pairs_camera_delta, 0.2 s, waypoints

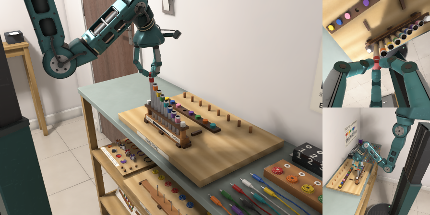R -34 -117 1054, 5 90 43, -46 41 -79, 11, tips 0 -13 150, 13 7 151, -12 7 151. Base. Camera 573, -5 -90 -44

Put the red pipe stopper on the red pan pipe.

position x=+0 y=+0 z=+0 grip=+24 thumb thumb_x=+0 thumb_y=+32 thumb_z=-23 index index_x=-39 index_y=-23 index_z=-37 middle middle_x=+39 middle_y=-21 middle_z=-38 | base forward=+0 left=+0 turn_left=+0.0
